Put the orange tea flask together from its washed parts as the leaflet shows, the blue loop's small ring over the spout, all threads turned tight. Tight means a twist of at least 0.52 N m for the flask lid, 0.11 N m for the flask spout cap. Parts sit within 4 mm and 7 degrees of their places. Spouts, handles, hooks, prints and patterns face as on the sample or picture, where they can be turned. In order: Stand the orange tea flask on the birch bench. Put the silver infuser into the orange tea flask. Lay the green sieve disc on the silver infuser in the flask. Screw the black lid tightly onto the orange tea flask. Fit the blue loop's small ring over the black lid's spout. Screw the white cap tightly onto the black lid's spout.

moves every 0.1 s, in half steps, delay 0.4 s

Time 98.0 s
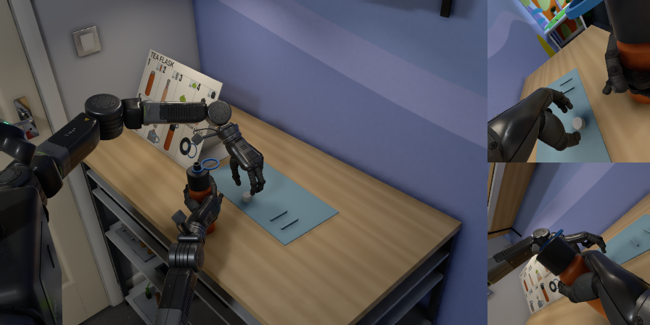C535 R452697505454498589588488546025t525539622i520600625m503559622r485565623l469611598e439719376 L487713525500600500427500568047t515484625i524422625m506422626r490459566l479461560e398651526

L498502497t500495500i500505500m500505500
L498508497
L499516498t500495500i500505500m500505500e506500498
L499520498t500496500i500505500m500506500e506502498
L500524497t500496500i500505500m500506500e506510498
L498526497t500496500i500505500m500506500
L499520498t500495500i500505500m500506500
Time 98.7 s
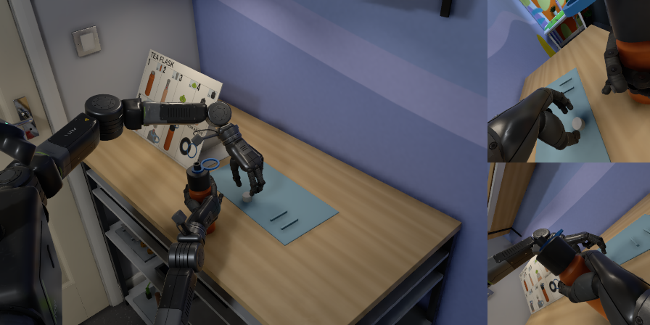C535 R452697505454498589588488546025t525539622i520600625m503559622r485565623l469611598e439719376 L487714524500600500427500568039t515480625i524426625m506426626r490459566l479461560e398651526

L499512498t500495500i500505500m500506500
L500504497t500495500i500505500m500506500
Lt500500499i500505500m500501500
Li500505500m500500499
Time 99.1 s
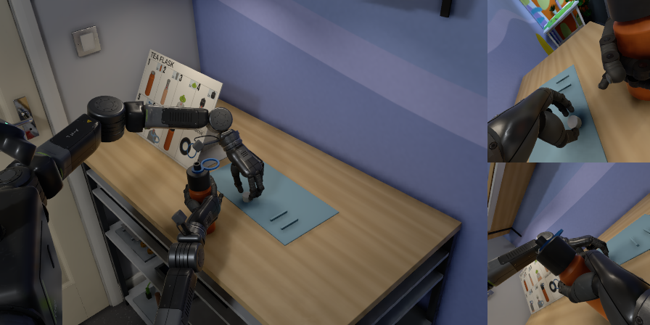C535 R452697505454498589588488546025t525539622i520600625m503559622r485565623l469611598e439719376 L487719525500600500427500568028t515475625i524432625m506433626r490459566l479461560e399653525

Lt500493498i500502499m500504498
Lt501484496i499504498m500508497r500500498l500500498
Lt502480495i499506498m500509497r500500497l501500497
hold
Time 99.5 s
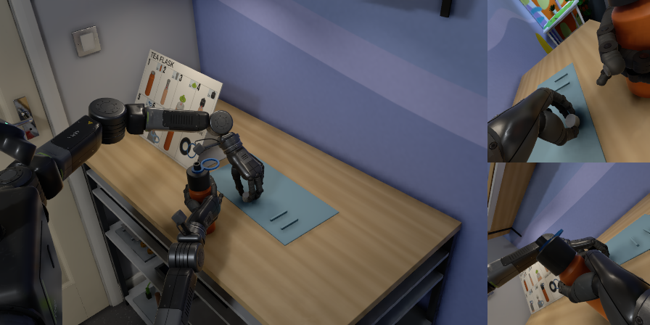C535 R452697505454498589588488546025t525539622i520600625m503559622r485565623l469611598e439719376 L487721525500600500427500568022t515474625i524437626m506437626r490459566l479461560e399654525

Li499507498r500500497l501499497
Li498508497m499510496r500500497
L499492496l500500498
L499480496t501482495r500500497l500500498
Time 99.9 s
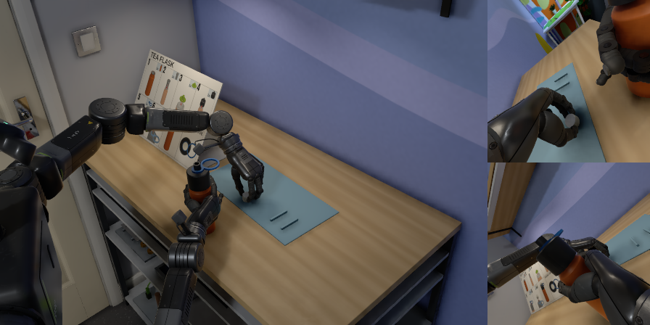C535 R452697505454498589588488546025t525539622i520600625m503559622r485565623l469611598e439719376 L487721525500600500427500568019t515472624i524438625m506437625r490459563l479461558e399654525

L495458494500498500500
L490432490500494500500r500499497l500499498
L481410482500488500500
L472396473500482500500e445452514
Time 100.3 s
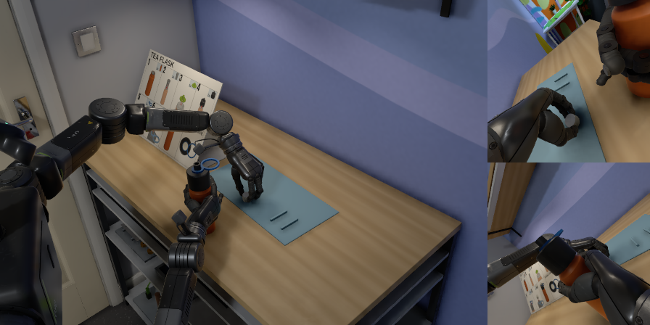C535 R452697505454498589588488546025t525539622i520600625m503559622r485565623l469611598e439719376 L487720524500600500427500568019t515472624i524438625m506438625r490460560l479460555e399653525

L465392467500478500500r500499499l500499498e438448514
L462394463501474502500t501480494i499509497m500511495e438452507
L461394462501474502500t502478493i499510497m500512495r500499499
L460396460500474503500t502477493r499499499
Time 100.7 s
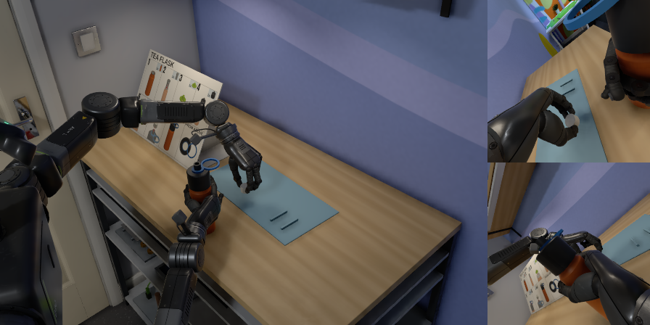C535 R452697505454498589588488546025t525539622i520600625m503559622r485565623l469611598e439719376 L485707522500600500423500564019t515472624i524438625m506438625r490459557l478459553e391646528

L461394459498474501500
L461394459498472501500
L460396460500472500500e466468495
L460396460500472500500
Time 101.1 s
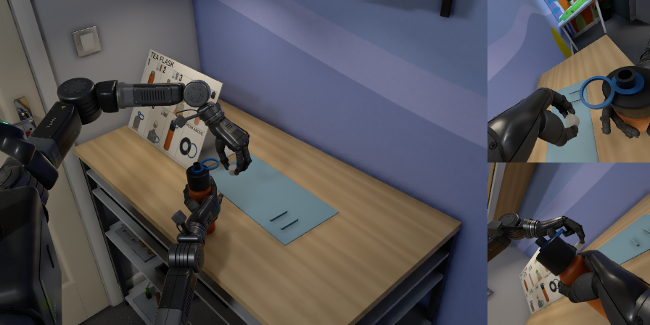C535 R452697505454498589588487546025t525539622i520600625m503559622r485565623l469611598e439719376 L477686516500600501413500550019t515471624i524438625m506438625r490458556l478458551e380638529

L458396459500472500500
L456398456500470503500
L456424456500470503500
L459470456500470503500
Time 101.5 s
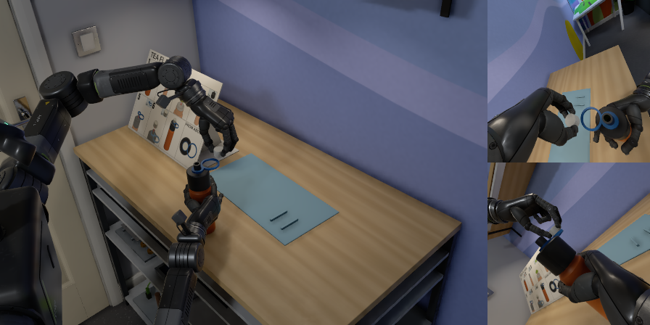C535 R452697505454498589588488546025t525539622i520600625m503559622r485565623l469611598e439719376 L470666508500600500405500532018t516471624i524438625m506438625r489457556l478458551e372632528

L469528469500478500500
L484572482500488500500e473528508
L495588494
L499574496i497511496m499513494
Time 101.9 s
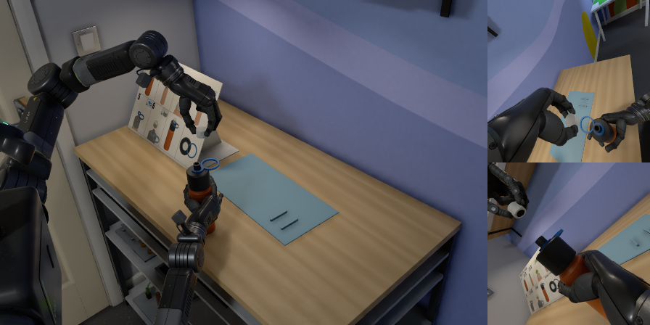C535 R452697505454498589588487546025t525539622i520600625m503559622r485565623l469611598e439719376 L461649500499600500401499513018t516471624i524438625m506438625r489457556l478458551e369628527

L500546497
L500520497
hold
hold
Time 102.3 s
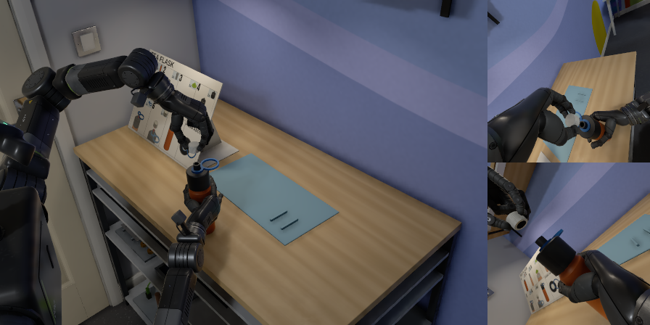C535 R452697505454498589588487546025t525539622i520600625m503559622r485565623l469611598e439719376 L458662497499600500400499505018t516471624i524438625m506438625r489457556l478458551e365634529

hold
hold
hold
hold
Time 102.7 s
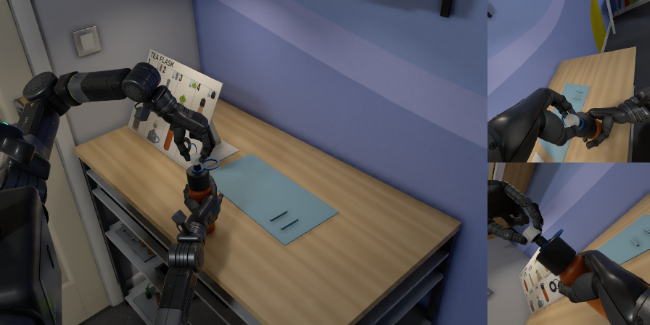C535 R452697505454498589588487546025t525539622i520600625m503559622r485565623l469611598e439719376 L458666497499600500400499505018t516471624i523438625m505438625r489457556l478458551e365635529

hold
L499500496
L499502496
L500504497
L500504497
L500506497
L500508497
L500508497
L499508498
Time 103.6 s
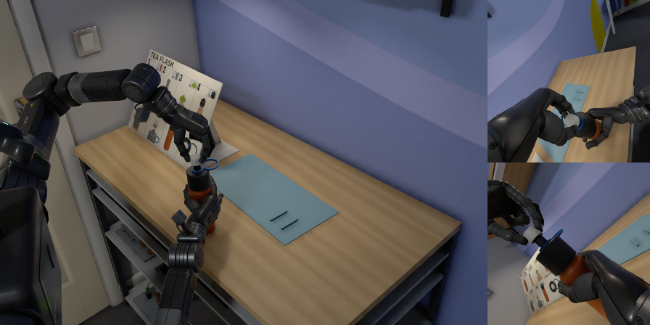C535 R452697505454498589588487546025t525539622i520600625m503559622r485565623l469611598e439719376 L458667497499600500400499505018t516471624i523438625m505438625r489457556l478458551e365635529

L498508497t501477493
L498508497
hold
L500498497
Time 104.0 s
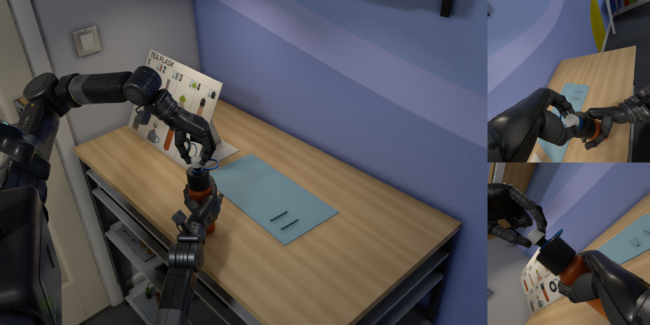C535 R452697505454498589588488546025t525539622i520600625m503559622r485565623l469611598e439719376 L459669497499600500400499505018t516471624i523438625m505438625r489457556l478458551e364636529

hold
hold
hold
hold
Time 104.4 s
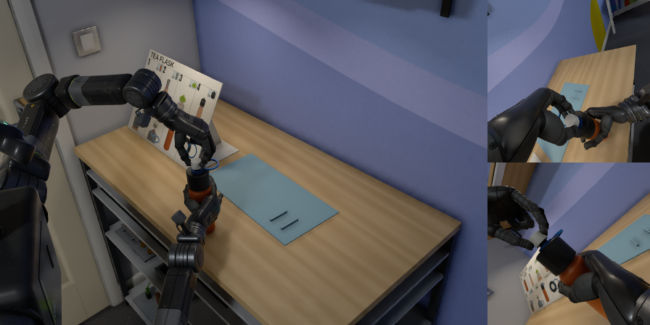C535 R452697505454498589588487546025t525539622i520600625m503559622r485565623l469611598e439719376 L458670497499600500400499505018t515471625i523438625m505438625r489457556l478458551e364636529

hold
L499498498500512500500
L499498498500526500500
L499498498500548500500t500477492i499510497
L499498496500564500500
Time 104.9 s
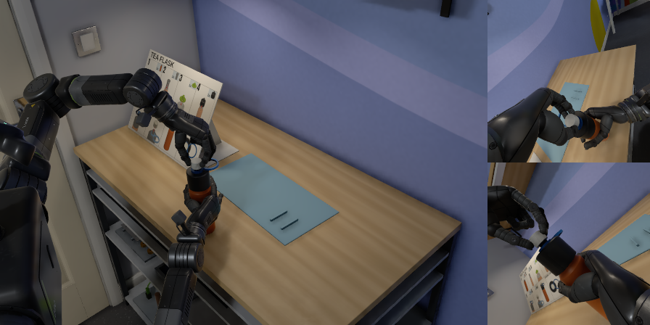C535 R452697505454498589588487546025t525539622i520600625m503559622r485565623l469611598e439719376 L458670497499600500400499505018t515471625i523438625m505438625r489457556l478458551e364636529

L500498497500574500500
L500498497500576500500
L500498497500576500500e532490499
L499498496500576500500
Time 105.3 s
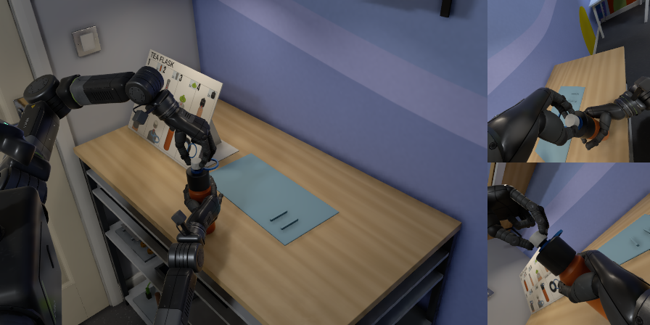C535 R452697505454498589588487545025t525539622i520600625m503559622r485565623l469611598e439719376 L458670497499600500404499527018t515471625i523438625m505438625r489457556l478458551e365638529

L498498497500576500500
L499498498499574498500
L499498498499560498500
L499498498500544500500
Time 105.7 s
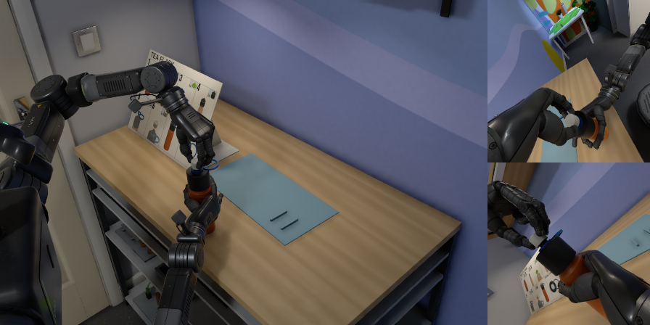C535 R452697505454498589588488545025t525539622i520600625m503559622r485565623l469611598e439719376 L458670497499600501430499571018t515471624i524438625m505438625r489457556l478458551e371636529

L498498497501524502500e519492495
hold
hold
hold
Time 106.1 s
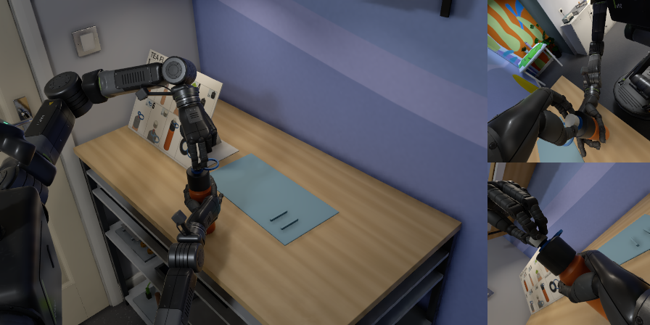C535 R452697505454497589588488545025t525539622i520600625m503559622r485565623l469611598e439719376 L458670497500600500468500595018t515471624i524438625m505438625r489457556l478458551e380635528

L500498497500498500500t500488497i499505498m500507497
L500498497500496500500t500499500i500501500m500501500
L500498497500490500500t500501500i500499500m500499500
L498498497502480499500t500501500i500498500m500498500
L498498497502464499500t500501500i500497500m500498500
